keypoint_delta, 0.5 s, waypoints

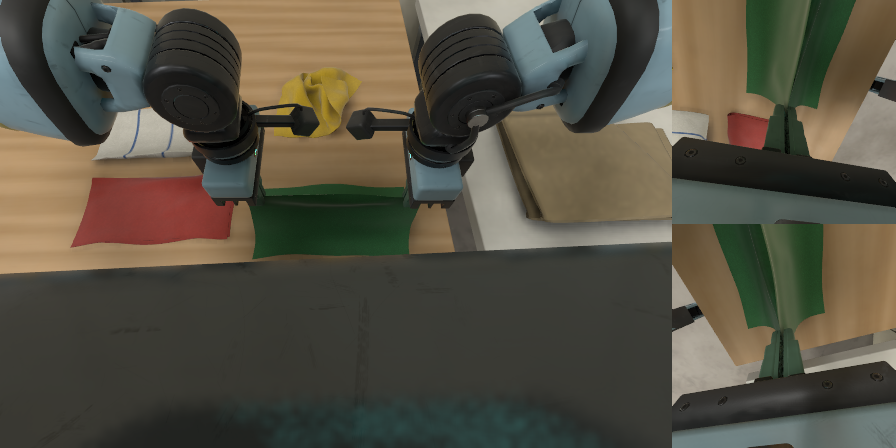R 110 392 220, 1 100 2, 0 -2 100, 2. L -116 390 221, 0 100 1, 0 1 -100, 2. Base. Head -3 66. Camera 1304, 0 91 41, 100 0 0

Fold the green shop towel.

R494466465500500506499500497 L495466460500501502499501493
